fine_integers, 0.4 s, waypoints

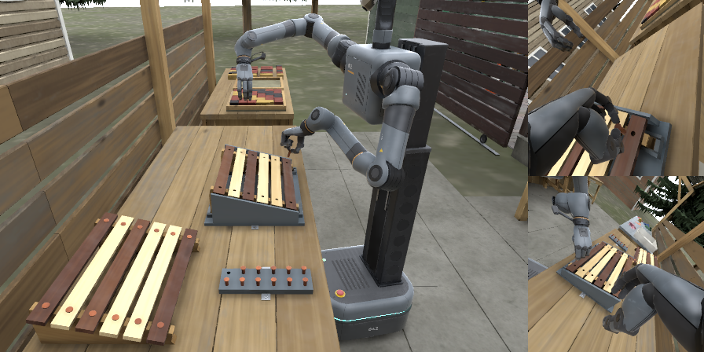R 500 -300 290, 0 1 -100, 16 99 1, 43, tips 17 17 124, 26 77 125, 6 76 125, -15 77 121. L 363 -73 105, 23 -4 -97, -63 76 -18, 1, tips 17 -33 108, 25 -56 109, 6 -44 68, -13 -41 60. Base. Camera 692 1239 702, -15 -87 -47, -99 17 -1
50001,-29988,29012,2520,31272,105,4272,1675,1731,12382,2625,7663,12458,560,7643,12451,-1523,7655,12115,36267,-7288,10486,-10130,27479,-1783,86,1677,-3261,10762,2478,-5637,10906,560,-4356,6809,-1335,-4144,6024,0,0,0

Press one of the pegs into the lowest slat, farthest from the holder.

49999,-29931,29027,2522,31272,107,4272,1666,1744,12382,2617,7675,12458,560,7648,12447,-1492,7612,12114,36347,-7648,9014,-10013,27524,-1798,0,1784,-3657,10622,2487,-5310,10749,560,-4357,6800,-1322,-4148,6016,0,0,4
